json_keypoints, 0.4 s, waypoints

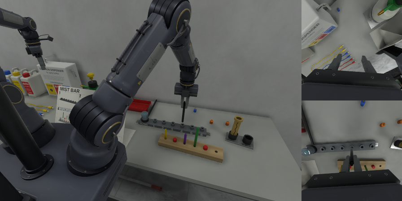R 484 -403 169, 1 0 -100, 3 -100 0, 11. L 439 442 337, 0 -1 -100, -64 -77 1, 63. Base. Camera -203 -443 613, 81 27 -52, 30 -95 -3
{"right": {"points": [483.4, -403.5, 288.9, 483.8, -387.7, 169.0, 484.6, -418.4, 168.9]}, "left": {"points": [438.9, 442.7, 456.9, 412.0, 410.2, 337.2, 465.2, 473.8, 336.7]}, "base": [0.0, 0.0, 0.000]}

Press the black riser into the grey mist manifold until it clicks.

{"right": {"points": [484.9, -404.3, 269.8, 484.5, -394.3, 149.8, 485.3, -414.3, 149.8]}, "left": {"points": [438.4, 441.9, 457.0, 411.4, 409.5, 337.2, 464.7, 473.1, 336.7]}, "base": [-0.5, -0.2, 0.000]}
